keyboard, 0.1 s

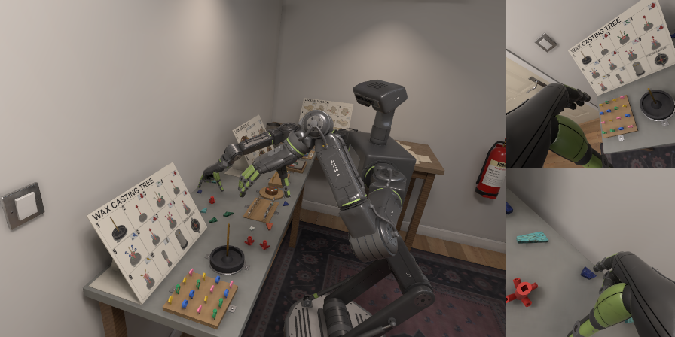R -162 700 1342, -1 100 0, -98 -1 19, 72, tips 16 -12 123, 15 106 124, 7 44 74, -10 40 66, -22 39 59. L 58 376 718, -1 100 0, 100 1 -5, 96, tips 15 12 123, 21 -106 124, 4 -106 125, -13 -107 122, -28 -104 102. Base. Camera 736, 3 40 92, 100 -7 0

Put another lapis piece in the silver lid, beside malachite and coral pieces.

R> a1 f3 x1
